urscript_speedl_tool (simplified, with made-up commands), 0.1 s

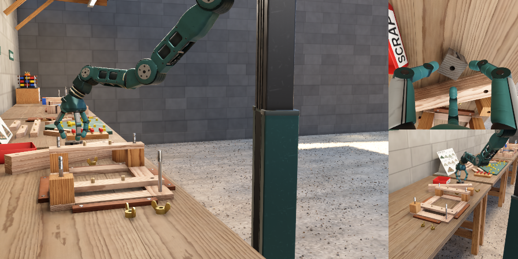R -466 222 1575, 0 100 0, 100 0 0, 70, tips 0 -42 152, 38 22 152, -38 22 152. Base. Camera 306, 0 13 99, 100 0 0

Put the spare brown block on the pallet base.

speedl(in_tool([-0.078, 0.168, -0.071, -0.03, 0.01, -0.38]), a=5)
rq_move(122)
set_thumb([0.000, 0.000, 0.000])
set_index([0.000, 0.000, 0.000])
set_middle([0.000, 0.000, 0.000])
set_base([0.000, 0.000, 0.00])
